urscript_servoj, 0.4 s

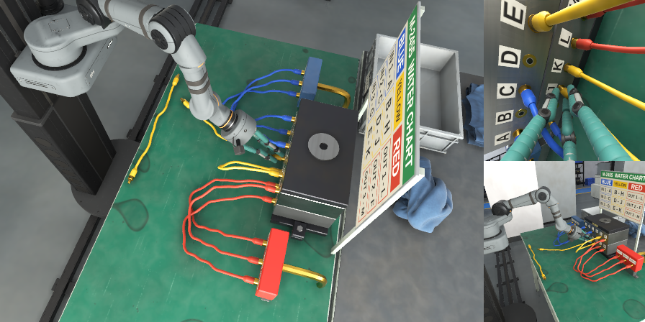R joints -43 67 68 97 -19 -45 -128, 749 -49 73, 79 -1 -61, -32 -85 -41, 21. Torso joints 834. Base. Camera 717 -647 1081, -6 48 -88, 97 23 6
servoj([-0.7492, 1.1723, 1.1845, 1.6943, -0.3248, -0.7934, -2.2282])
rq_move(214)
set_torso([0.834])
set_base([0.000, 0.000, 0.0000])

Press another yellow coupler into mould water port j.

servoj([-0.7760, 1.2129, 1.1936, 1.7128, -0.2993, -0.8619, -2.2422])
rq_move(235)
